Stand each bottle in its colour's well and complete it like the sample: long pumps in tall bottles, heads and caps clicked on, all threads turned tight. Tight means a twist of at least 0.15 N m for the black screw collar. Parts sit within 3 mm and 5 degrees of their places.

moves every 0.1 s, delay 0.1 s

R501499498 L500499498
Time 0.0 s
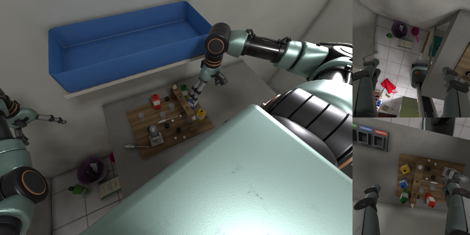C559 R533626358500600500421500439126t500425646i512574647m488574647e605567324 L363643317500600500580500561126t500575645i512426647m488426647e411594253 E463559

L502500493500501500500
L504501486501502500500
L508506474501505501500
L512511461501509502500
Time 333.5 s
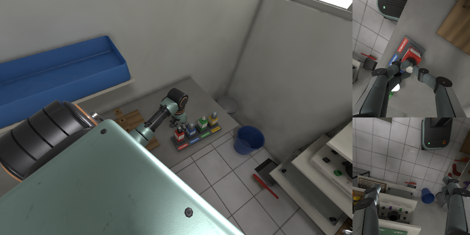C555 R631628230500600500423500564126t500425646i512574647m488574647e613571153 L505678357505600499413505549002t500510644i512490646m488492645e451628298 E540555

L498501499
L499499500
hold
hold
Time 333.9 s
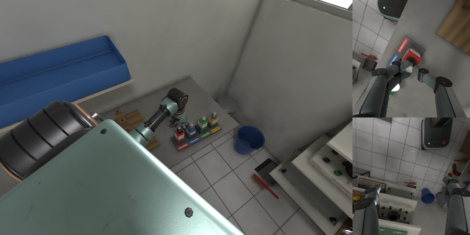C555 R631628230500600500423500564126t500425646i512574647m488574647e613571152 L505677357504600498413505549002t500510644i512490646m488492645e451628297 E540555

L498500499
hold
hold
Lt500491496i500509496m500505498
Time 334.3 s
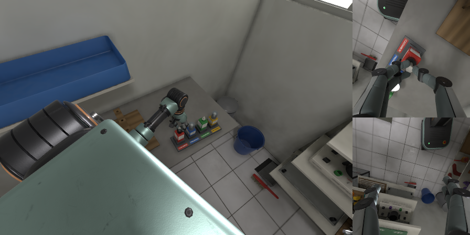C555 R630627230500600500423500564126t500425646i512574647m488574647e613570152 L504677357504600498413505549003t500510644i512490646m488492645e451627297 E540555

L499500500500501500500t500496499i500504499m500502500
Lt500501500i500499500m500499500
L499498500500499500500t500502500i500498500m500498500
L498488500499498501500t500503500i500497500m500497500
L494478501499495501500t500504500i500496500m500496500
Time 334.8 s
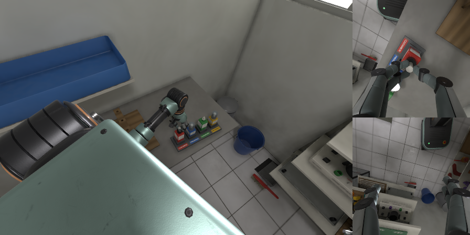C555 R630628230500600500423500564126t500425646i512574647m488574647e613570152 L504677357504600498413505549006t500512645i512488647m488490646e451627297 E540555

L478478501499483504500t500510500i500489500m500488500
L461486501497470507500t500518501i500483500m500481501
L452496502497458510500
L451504502498451512500
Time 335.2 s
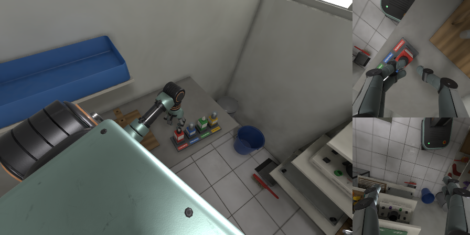C555 R630628230500600500423500564126t500425646i512574647m488574647e613570152 L496670357499600496404500527027t500523645i512478647m488479646e443625301 E540555

L454510502500448514500t500504500
L457512502502447515500
L462514501504449516500i500499500
L463515500505449517500
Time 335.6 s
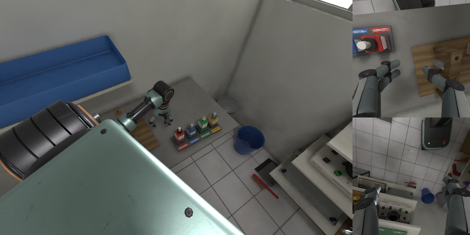C555 R631627230500600500423500564126t500425646i512574647m488574647e614570152 L479672358487599491407485466046t500532646i512469647m488469647e433621304 E540555

L463517500508450517500
L463519501510450518500
L461523501512450519500
L461525500514452520500
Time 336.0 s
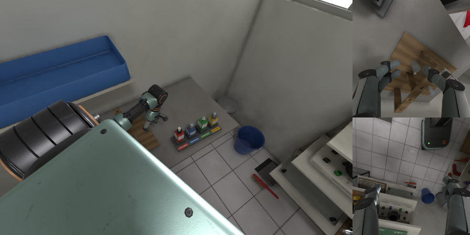C555 R630627230500600500423500564126t500425646i512574647m488574647e613570152 L462680358471594483469474409047t500533646i512469647m488469647e430619305 E540555

L461529499515455520500
L463531498514461518500
L471528497510473512500
L483520496506486506500
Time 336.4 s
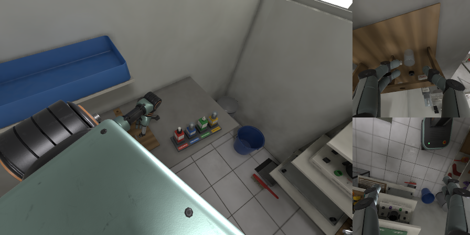C555 R631627230500600500423500564126t500425646i512574647m488574647e613570152 L445692358457588477536493407047t500533646i512469647m488469647e431620305 E540555

L491511497504494503500
hold
hold
hold
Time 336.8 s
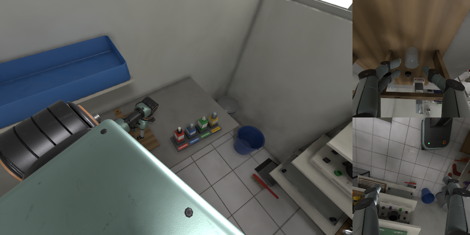C555 R631627230500600500423500564126t500425646i512574647m488574647e613570152 L441698357455586477548501412047t500533646i512469647m488469647e432620304 E540555

L498505498
L496511496
L494513495
L494513496
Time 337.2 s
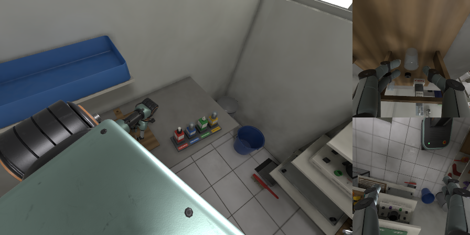C555 R631627230500600500423500564126t500425646i512574647m488574647e613570152 L440700356455586477548501412047t500533646i512469647m488469647e432621304 E540555

L494512496
L495509497
L497504498
hold
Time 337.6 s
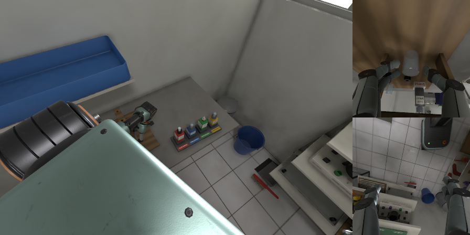C555 R631627230500600500423500564126t500425646i512574647m488574647e613570152 L438705355455586477548501412047t500533646i512469647m488469647e433621303 E540555

L499500499
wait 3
Lt500491500i500508500m500509500
Lt500487500i500512500m500512500
Lt500487500i500512500m500512500
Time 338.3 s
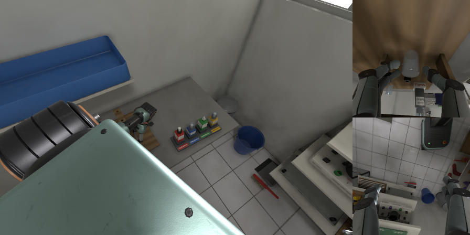C555 R631627230500600500423500564126t500425646i512574647m488574647e613570152 L438706355455586477548501412043t500531646i512470647m488471647e433621303 E540555

Lt500497499i500502499m500502499
Lt500491496i500505498m500508497
Lt500484493i500510496m500513495
Lt500481492i500513495m500515494
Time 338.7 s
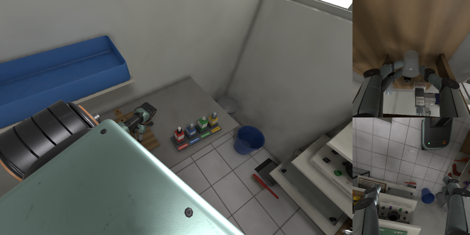C555 R631627230500600500423500564126t500425646i512574647m488574647e613570152 L438705355455586477548501412031t500524646i512476647m488476647e433621303 E540555

Lt500481493i500515496m500517495
L502494501m500517495
L508484503i500514496
L512474506500501499500
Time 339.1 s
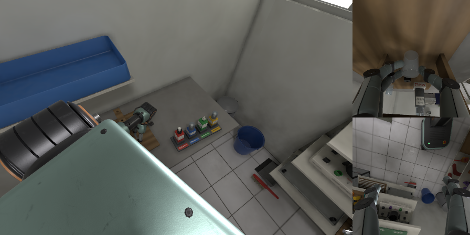C555 R631627230500600500423500564126t500425646i512574647m488574647e613570152 L438705355455586477548501412029t500523645i512477646m488477647e433621303 E540555

L516469507500502499500
L522468506499509496500
L533467503498521490500
L541467499497533486500
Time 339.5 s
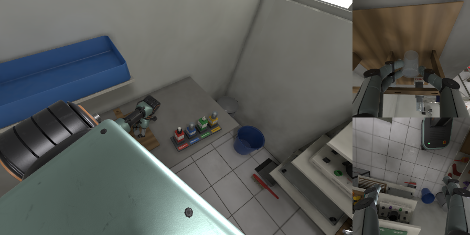C555 R631627230500600500423500564126t500425646i512574647m488574647e613570152 L445693357456588479543500410029t500523645i512477646m488477647e431620304 E540555

L545469496498543485500
L544472495499547487500
L543474495501549488500
L540476496503549491500
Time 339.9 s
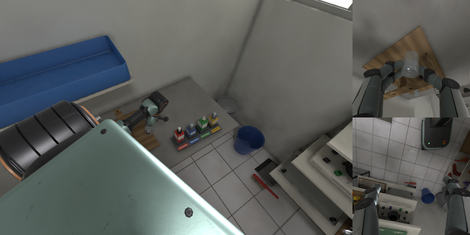C555 R630627230500600500423500564126t500425646i512574647m488574647e613570152 L464681357468595499486494401029t500523645i512477646m488477647e429622298 E540555

L541477496505551494500
L541478496507550498500
L543478495510550501500
L544478495511547503500
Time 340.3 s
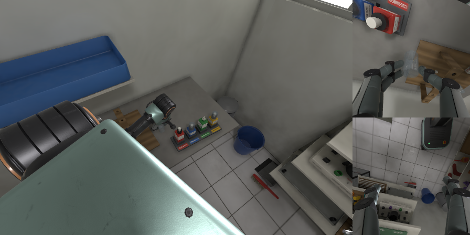C555 R631627230500600500423500564126t500425646i512574647m488574647e613570152 L479672357483597520430503428029t500523645i512477646m488477647e433626289 E540555

L545480495511541505500
L540487497510532505500
L530500498508522504500
L517512499505513503500
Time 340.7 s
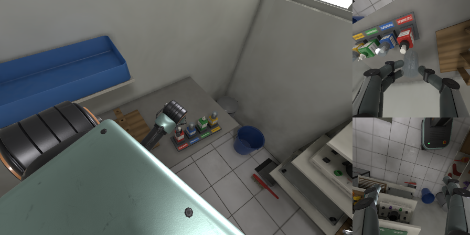C555 R630628230500600500423500564126t500425646i512574647m488574647e613570152 L500663356499591542401504489029t500523645i512477646m488477647e449631274 E540555

L506519499
L499517499
hold
hold
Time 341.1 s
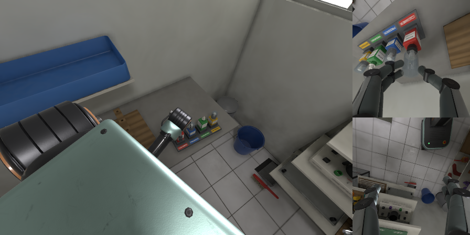C555 R630628230500600500423500564126t500425646i512574647m488574647e613570152 L505669355501589546400501500029t500523645i512477646m488477647e454631268 E540555

hold
hold
L499501500
L498502500499500500500
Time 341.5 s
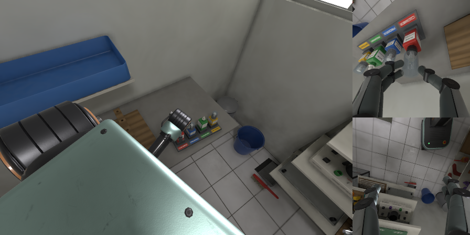C555 R630628230500600500423500564126t500425646i512574647m488574647e613570152 L505670355501589546400502500029t500523645i512477646m488477647e454631268 E540555

L497503499
L498504499499500500500
L498506499
L499505500
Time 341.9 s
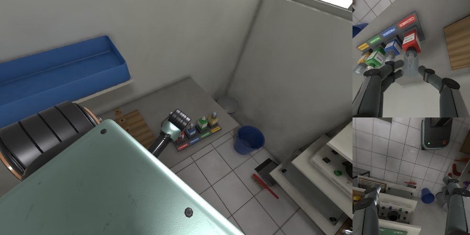C555 R630628230500600500423500564126t500425646i512574647m488574647e613570152 L505671355501589545400501500029t500523645i512477646m488477647e453631268 E540555

L499505500
L499505500
L499506500
L498506500
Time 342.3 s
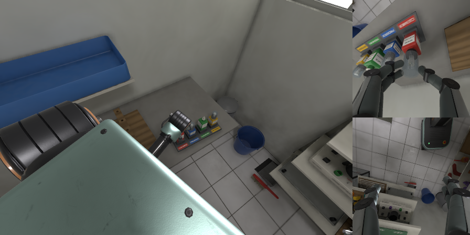C555 R630628230500600500423500564126t500425646i512574647m488574647e613570152 L505674355501590545400501500029t500523645i512477646m488477647e453631268 E540555

L498504500
hold
L499500499
hold
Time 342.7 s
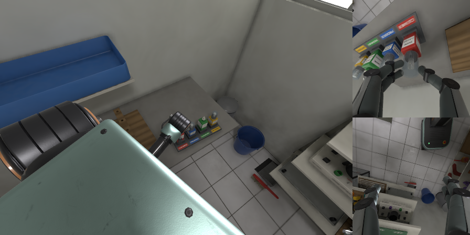C555 R630628230500600500423500564126t500425646i512574647m488574647e613570152 L505676355501590545400501500029t500523645i512477646m488477647e453631268 E540555

hold
hold
L498500501
L498502501
L498504500
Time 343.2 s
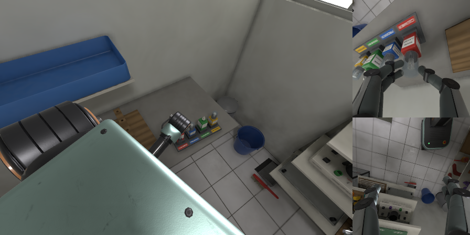C555 R630628230500600500423500564126t500425646i512574647m488574647e613570152 L505676355501590544400501500029t500523645i512477646m488477647e453631268 E540555

L498505500
L499505500
L499506500
L498507499
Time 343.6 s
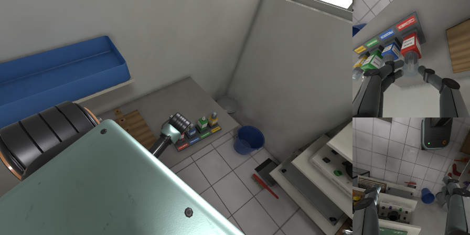C555 R630628230500600500423500564126t500425646i512574647m488574647e613570152 L505677355501589545400502500029t500523645i512477646m488477647e453631268 E540555

hold
L498505500
L498502500
L498500500
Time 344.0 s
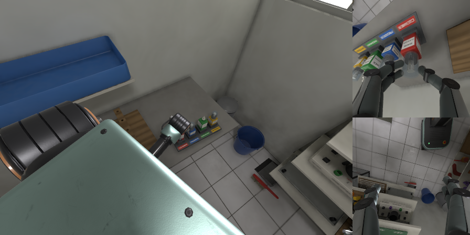C555 R631628230500600500423500564126t500425646i512574647m488574647e613571153 L505678356502589545400502500028t500523645i512477646m488477646e453631269 E540555

L498499500
hold
Lt500483494
Lt500488496i500510497m500513496
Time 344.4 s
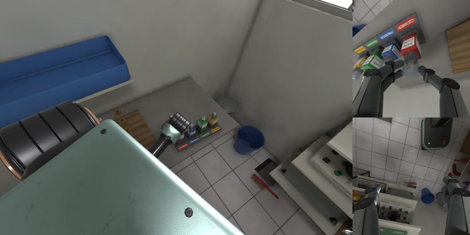C555 R631627230500600500423500564126t500425646i512574647m488574647e613571152 L504677355501590545400501500029t500523645i512477646m488477646e453631268 E540555

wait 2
Lt500487496m500512496
L498501501
hold
Lt500486496
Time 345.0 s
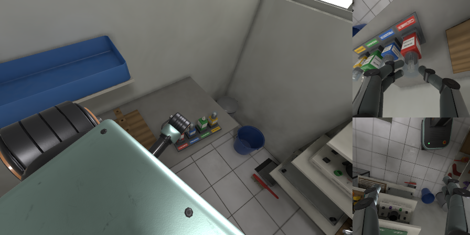C555 R630628230500600500423500564126t500425646i512574647m488574647e613570152 L504678355501589545400501500029t500524645i512477646m488477646e453631268 E540555

Lt500484495i500512496m500514496
Lt500482494i500513496m500515495
Lt500488496i500509497m500510497
L498500500500501500500t500497499i500502499m500502499
Lt500501500i500499500m500499500
L498501500500500500500t500503500i500498500m500498500
L498497499t500504500i500497500m500497500
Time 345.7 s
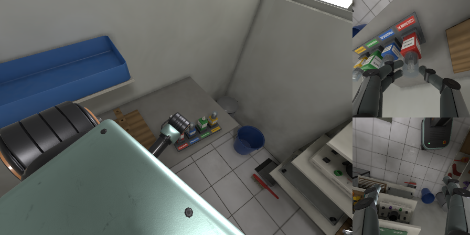C555 R630628230500600500423500564126t500425646i512574647m488574647e613570152 L504678355502589545400501501031t500524645i512476646m488476646e452631268 E540555

L498487494t500505500i500495500m500495500
L496477488500498499500t500504500
L490477484500495498500t500503500i500497500
L478483482501491497500
